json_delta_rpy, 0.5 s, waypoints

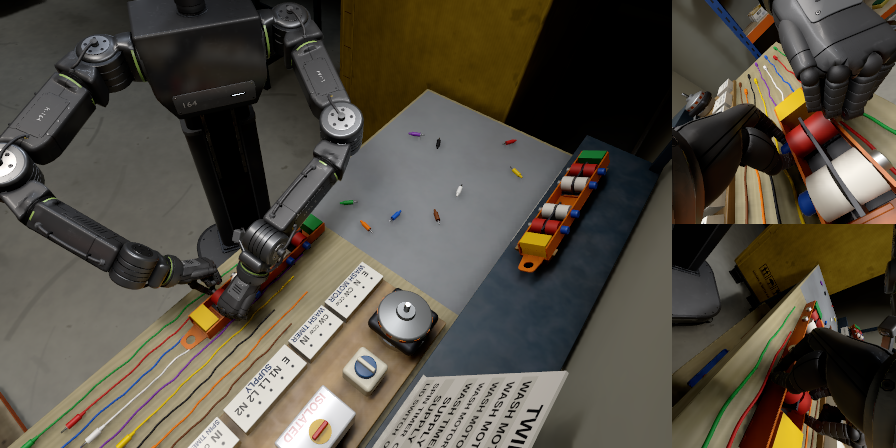R 507 -131 890, 30 17 -94, -50 86 0, 0, tips 14 34 104, 16 42 105, 6 37 58, -8 35 51, -18 34 46. L 578 -89 889, -5 -3 -100, -52 86 0, 5, tips 12 -27 104, 13 -51 105, 5 -38 52, -8 -36 47, -18 -35 43. Base. Camera 1046 -38 1748, -57 22 -79, 35 94 1

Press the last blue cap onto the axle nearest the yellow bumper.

{"right": {"position": {"x": -3.7, "y": -2.0, "z": 0.1}, "rotation": {"roll": 0.0, "pitch": -0.1, "yaw": 0.0}, "thumb": {"thumb_x": -0.1, "thumb_y": 18.8, "thumb_z": -7.9}, "index": {"index_x": 2.6, "index_y": -20.3, "index_z": -10.1}, "middle": {"middle_x": 0.0, "middle_y": 0.0, "middle_z": -3.5}, "ring": {"ring_x": 0.0, "ring_y": 1.0, "ring_z": -3.6}, "little": {"little_x": 0.9, "little_y": 1.0, "little_z": -3.4}}, "left": {"position": {"x": 2.9, "y": 1.8, "z": -0.1}, "rotation": {"roll": -0.1, "pitch": 0.1, "yaw": -0.1}, "grip": 0.00, "thumb": {"thumb_x": 3.3, "thumb_y": -18.9, "thumb_z": -7.0}, "index": {"index_x": 3.1, "index_y": 17.3, "index_z": -7.3}, "middle": {"middle_x": 0.0, "middle_y": 0.0, "middle_z": -0.1}, "ring": {"ring_x": -0.1, "ring_y": 0.2, "ring_z": 0.2}, "little": {"little_x": 0.6, "little_y": 0.8, "little_z": 0.8}}}
